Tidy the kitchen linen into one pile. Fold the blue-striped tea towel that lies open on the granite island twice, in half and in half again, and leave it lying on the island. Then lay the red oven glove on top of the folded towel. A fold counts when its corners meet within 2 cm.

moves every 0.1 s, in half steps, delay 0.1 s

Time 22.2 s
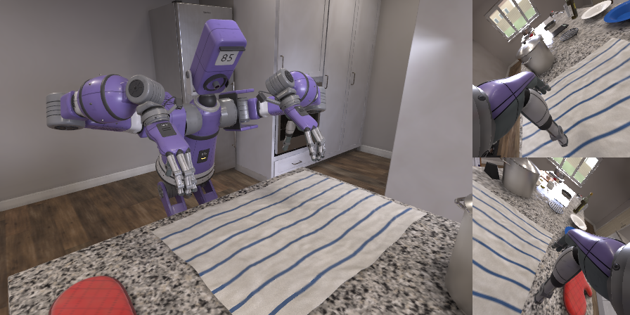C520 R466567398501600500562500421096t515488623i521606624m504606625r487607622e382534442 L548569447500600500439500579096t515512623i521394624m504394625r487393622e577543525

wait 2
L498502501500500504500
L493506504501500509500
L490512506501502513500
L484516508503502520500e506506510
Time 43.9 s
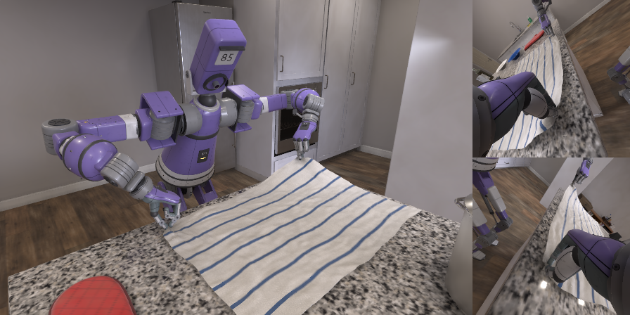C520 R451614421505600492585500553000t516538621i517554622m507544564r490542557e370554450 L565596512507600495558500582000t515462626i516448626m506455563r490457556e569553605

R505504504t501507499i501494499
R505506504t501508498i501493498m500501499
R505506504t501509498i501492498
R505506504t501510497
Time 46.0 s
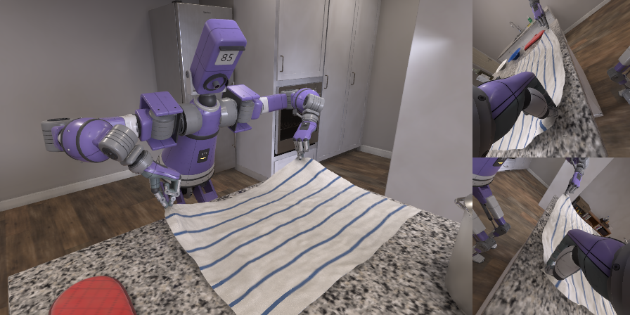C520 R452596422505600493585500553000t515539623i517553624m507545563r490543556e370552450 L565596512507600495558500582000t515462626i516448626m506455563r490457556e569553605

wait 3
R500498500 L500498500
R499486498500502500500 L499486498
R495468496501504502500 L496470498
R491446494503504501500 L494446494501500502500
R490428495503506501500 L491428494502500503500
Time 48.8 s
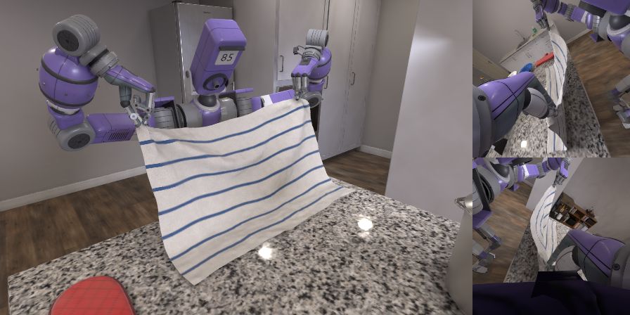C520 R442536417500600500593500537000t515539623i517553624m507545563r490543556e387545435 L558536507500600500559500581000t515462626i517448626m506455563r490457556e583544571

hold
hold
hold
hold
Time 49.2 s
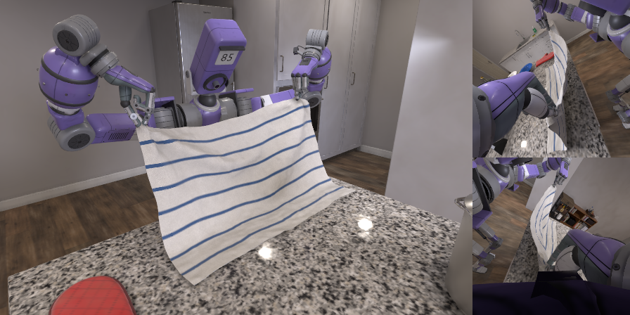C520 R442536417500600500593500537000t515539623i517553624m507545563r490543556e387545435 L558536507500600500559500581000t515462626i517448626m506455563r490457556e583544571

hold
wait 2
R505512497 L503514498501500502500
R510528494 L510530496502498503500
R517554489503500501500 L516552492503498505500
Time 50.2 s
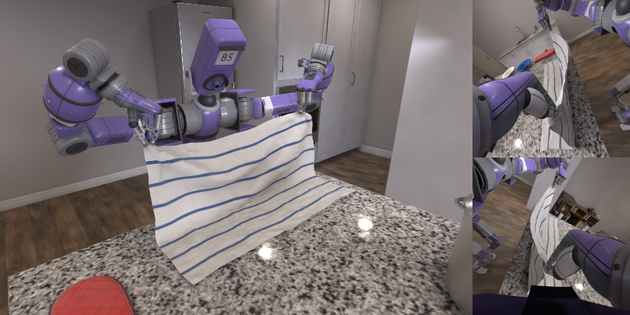C520 R448553413499600503593500537000t515539623i517553624m507545563r490543556e383551437 L563553505495600503557500582000t515462626i517448626m506455563r490457556e582552578

R533592477506500501500 L531592485505496508500
R534590472506500501500 L534590479506496510500
R538584467507500503500 L537586472507496512500
R540576459507500503500e530508477 L541578463509496511500
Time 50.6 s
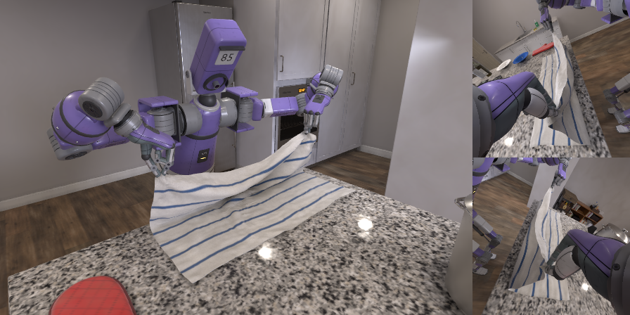C520 R454572408497600507593500537000t515539623i517553624m507545563r490543556e385555435 L569572501487599508554501584000t515462626i517448626m506455563r490457556e582558580

R542570455508500502500e543508471 L544570456510498513500
R544562449508500502500 L545562448510500515500e511524442
R546560445509500504500 L548560444510500515500e511520430
R544552446508500505500 L545554448510500515500
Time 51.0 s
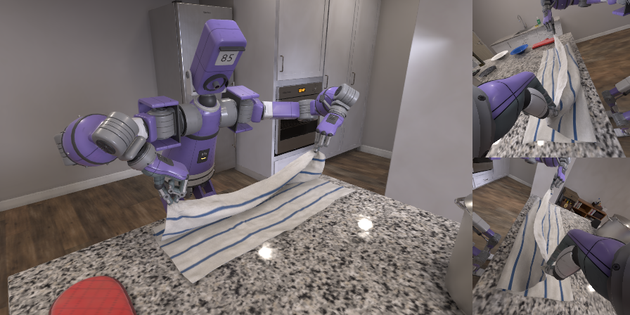C520 R463586399495599514593500538000t515539623i517553624m507545563r490543556e396557429 L577585492477596514553500585000t515462626i517448626m506455563r490457556e584563568

R540550451508500505500 L540552451510500515500
R535544457507500503500 L536544459508500514500
R532544461507500503500 L532546461508500514500
R531542462507500503500 L532544461507500512500
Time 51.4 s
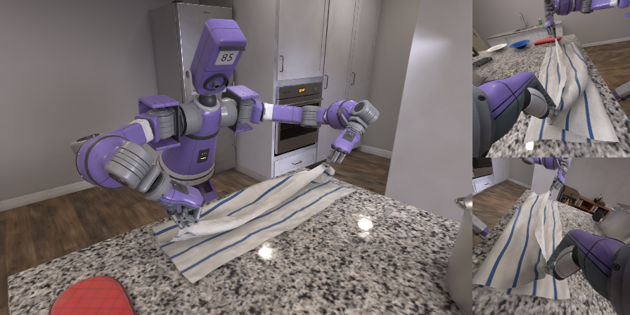C520 R471596390492598520593500538000t515539623i517553624m507545563r490543556e410560423 L585596483466592521553501585000t515462626i517448626m506455563r490457556e584568553

R528540466505500504500 L532542464508500509500
R524534471504500502500 L527534471507500507500
R520528476 L520528476
R518524477 L520524478501500502500
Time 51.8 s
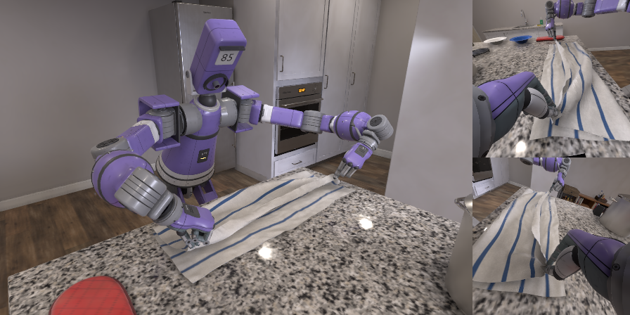C520 R476604383490597524593500538000t515539623i517553624m507545563r490543556e424562421 L591604476459588526554500584000t515462626i517448626m506455563r490457556e582569539

R518522477 L520522478
R518520479 L518520479
R514516482 L514518482t502479492i503518493
R509510488t501507497i501494497m499500502r500500502 L510510489t502486495i502510496m500500503r500501502
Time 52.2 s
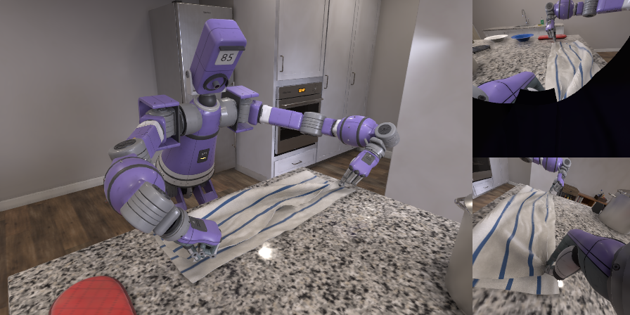C520 R480608379490597524593500538000t515539623i517553624m507545563r490543556e435562421 L594608472459587526554500584000t515462626i517448626m506455563r490457556e579568529

R502502492t500496500i499505500m499498506r500499505 L508502497t500500498i499495500m500501506r500501505
R499498494t500489501i499513501m500497508r499500507 L508498502t500509498i497485500m500501510r501503507
R499496494t500487502i498514502m500499508r500499506 L506498501t500510499i497480501m500501508r500502507
R499496494t500491501i499510501r500499505 L504498500t500510500i498483499m500500506r500501505
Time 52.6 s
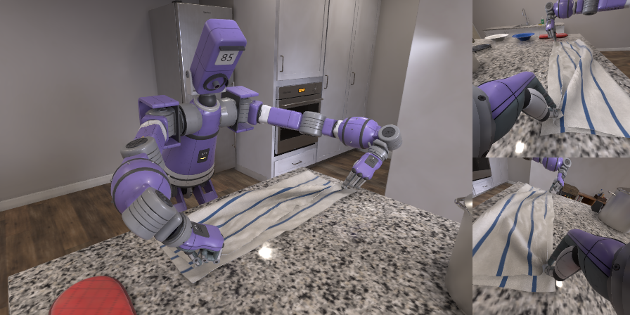C520 R481609377490597524593500538004t515533624i516561625m506543570r490542562e440561421 L596609471459587526554500584002t515466624i516441627m506456571r490460562e577567525

R497496495i499503500m500501503r500498503 L506496501t500505500i500495499m500500502r500500503
R494496499497500499500m500500502 L504494502497500495500t500501500i500502499
R494492501494500499500 L500492507495500492500
R490488506492500495500 L491486512490500485500
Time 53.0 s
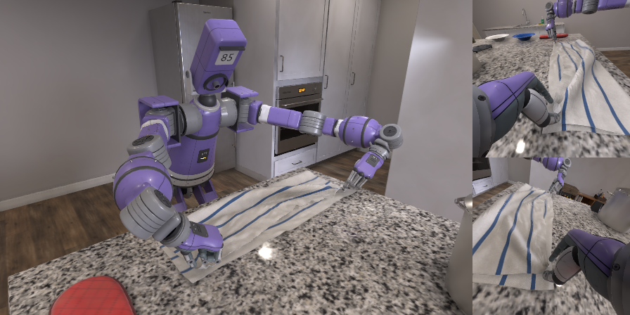C520 R480608376491597523593500538013t515527624i515567625m506543574r490540566e437561421 L597608471461589525554500584014t515473624i515432625m506457574r490460566e579567529

R490482514490498495500 L488478515486502478500
R486478518487498494500 L486476518481502474500e524500598
R484476519484498493500 L484474519481502474500
R484476517486498492500 L482476521481502474500
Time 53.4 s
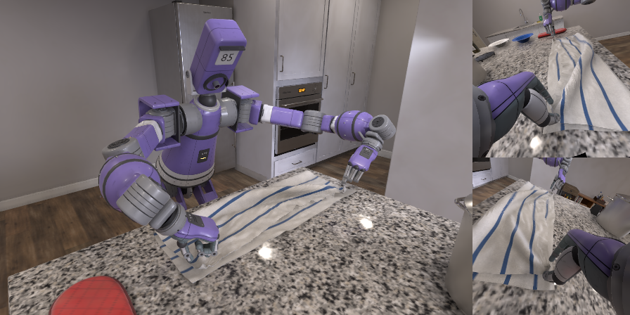C520 R477604378494599514592500539013t515527624i515567625m506543574r490540566e420562421 L595604474476596516555500584013t515473624i515433625m506457574r490460566e584567548

R485480514487496494500 L486478518484504477500
R490486511490498495500 L490484514487502482500
R494490509493498497500 L494490509493502488500
L495494503
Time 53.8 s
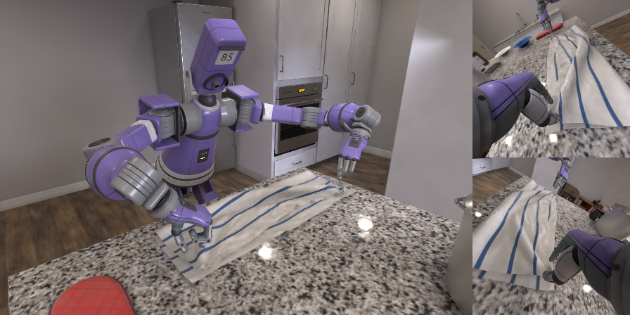C520 R475600381497600505592500540013t515527624i515567625m506543574r490540566e412562423 L593600477491599506556500583013t515473624i515433625m506457574r490460566e584567558

hold
L500500500
R500500500
R500500500
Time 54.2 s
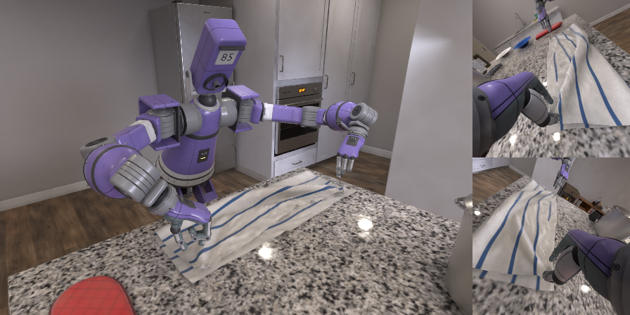C520 R475600381497600505591500541013t515527624i515567625m506543574r490540566e412562423 L593600477492600505556500583013t515473624i515433625m506457574r490460566e585567559

R504504500499496498500 L500506496499504498500
R510512501499488498500 L501512490496512498500
R518522503496480498500 L501522483495520496500
R524528504496474498500 L500528477494526494500
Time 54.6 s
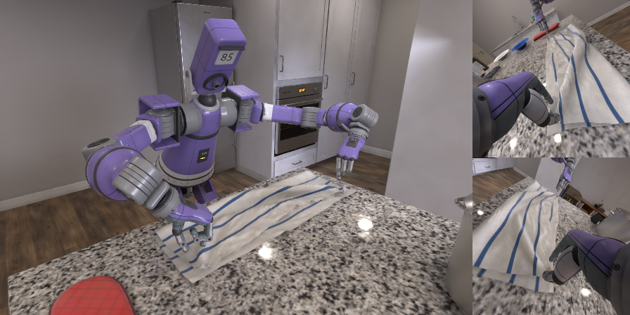C520 R477602381498600503588500547013t515527624i515567625m506543574r490540566e414562422 L593602476494600504562501578013t515473624i515433625m506457574r490460566e584568556

R524530504496470498500 L497530476495528492500
R521528503496474498500 L499528479496526493500
R515524502496482498500 L499524487497520495500
R508522502497488499500 L499522491496512498500
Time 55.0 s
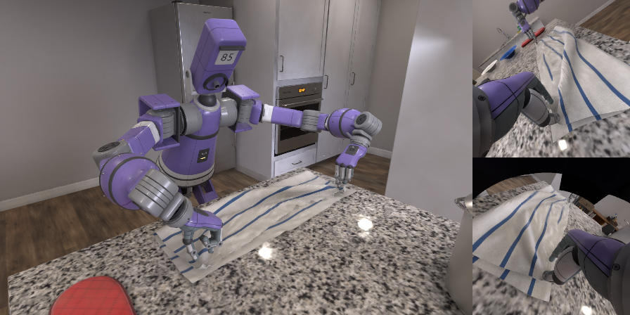C520 R481608382500600500578500562013t515527624i515567625m506543574r490540566e421565421 L593608471499600501576500566013t515473624i515433625m506457574r490460566e583570549

R503518501 L501520497
R503518501 L499520498
R502518499e500500500 L500518500
R500518500t500497500i500503500 L500516500t500503500i500497500
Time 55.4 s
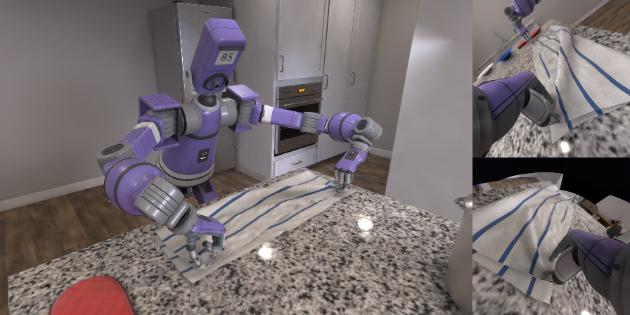C520 R482612382500600500577500564013t515527624i515567625m506543574r490540566e422566421 L593612471499600500577501564013t515473624i515433625m506457574r490460566e583572549

R498510497t500495500i500505500 L503510501t500505500i500495500
R497502495i500505500 L504502502t500505500
R496500490t500496500i500504500 L506502501t500505500
R496500490t500497500i500503500 L507502503t500504500
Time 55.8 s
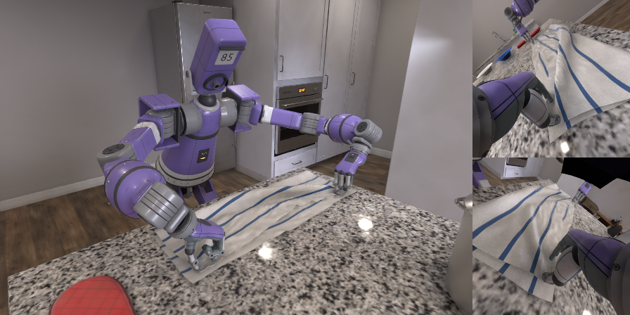C520 R481613381500600500577500564020t515523624i515571625m506543574r490540566e423566421 L593613471500600500577501564019t515477624i515429625m506457574r490460566e583572549

R497500492t500497500 L506502501t500504500
R497500492 L507500503i500499500
R497500492t500500501 L506500501
R496500490t500506499i500495499m500500499r500500499 L507502503
